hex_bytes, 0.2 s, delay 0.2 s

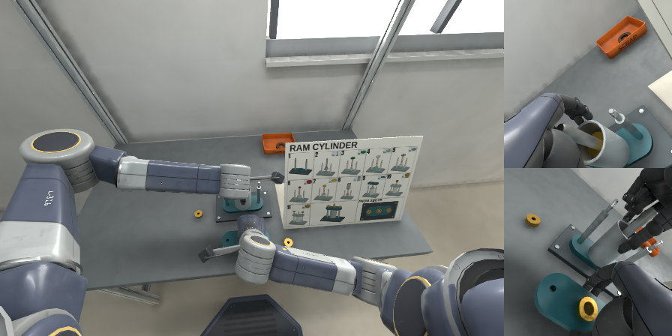R -19 598 216, 0 100 0, -9 0 100, 53, tips 16 12 125, 24 80 125, 6 80 125, -10 43 56, -22 41 51. L -31 531 351, 1 100 0, 9 0 -100, 69, tips 15 -5 125, 24 -88 126, 6 -89 126, -10 -42 58, -21 -40 52. Base. Head -5 50. Camera 648, 0 77 64, 100 0 0

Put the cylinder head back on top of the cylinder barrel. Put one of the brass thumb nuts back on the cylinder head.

8008008008008008009AE8008008008008008008008008008008008008008008008018007B58008008003F78008008008008008008008008008027FF80E80380280D800800800800800
